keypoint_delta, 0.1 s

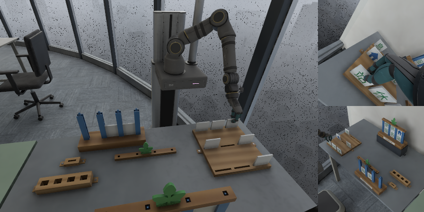R 404 555 684, -2 100 -1, 18 0 -98, 3, tips 13 30 105, 17 45 106, 4 45 106. Base. Camera 625, 1 57 82, 100 -2 0

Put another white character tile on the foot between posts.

R501499499500501497499501505t501514496i500494496m500496498 B500500500
